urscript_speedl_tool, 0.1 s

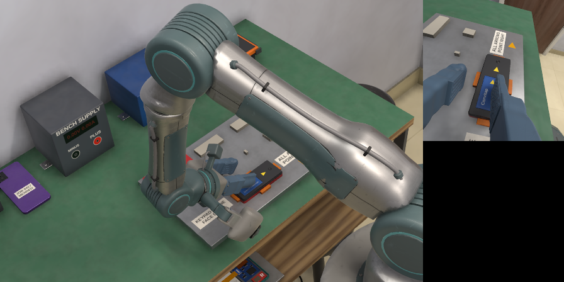R -20 1127 993, 59 56 57, 66 7 -75, 39. Camera 1173, -6 71 70, 100 9 0

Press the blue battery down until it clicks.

speedl(in_tool([0.000, 0.000, 0.000, 0.00, 0.00, 0.00]), a=5)
rq_move(145)
